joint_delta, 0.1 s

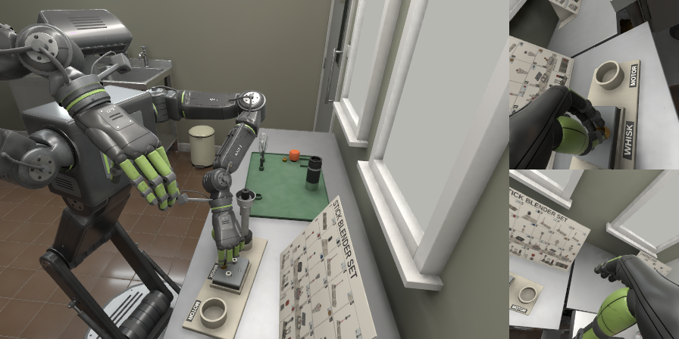R joints 2 137 28 116 120 -62 44, 391 -244 443, 0 0 -100, 100 0 0, 96, tips 15 -12 123, 21 106 124, 4 106 125, -13 107 122, -28 104 102. L joints 94 22 -118 113 44 -43 68, 415 -29 72, 0 0 -100, -68 73 0, 0, tips 16 -39 125, 24 -56 125, 6 -52 124, -10 -40 66, -21 -39 59. Torso joints 446. Base. Camera 709 -551 721, -32 80 -51, 92 39 3

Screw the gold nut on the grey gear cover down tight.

R500501501498501499499500 L504507503506507504494506t498501500i500500499m501491504r500500500l500500500 T499 B500500500
